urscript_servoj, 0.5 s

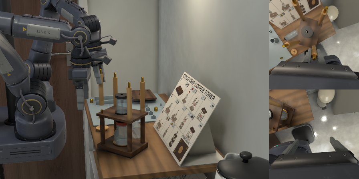R joints -2 -22 -10 119 -24 80 7, 241 -336 293, 0 0 -100, -20 -98 0, 110. L joints -51 28 8 95 -21 65 32, 326 -111 301, 17 -12 -98, -57 -82 0, 18. Torso joints 506. Base. Camera 172 -1631 712, 18 94 -28, 98 -19 -1
servoj([-0.0263, -0.3834, -0.1771, 2.0846, -0.4170, 1.3993, 0.1286]) # right
rq_move(0) # right
servoj([-0.8983, 0.4831, 0.1310, 1.6630, -0.3612, 1.1343, 0.5615]) # left
rq_move(214) # left
set_torso([0.506])
set_base([0.000, 0.000, 0.0000])

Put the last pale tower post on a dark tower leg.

servoj([-0.8943, 0.4882, 0.1278, 1.6833, -0.3661, 1.1057, 0.5660]) # left
rq_move(234) # left
set_base([0.000, 0.000, -0.0001])
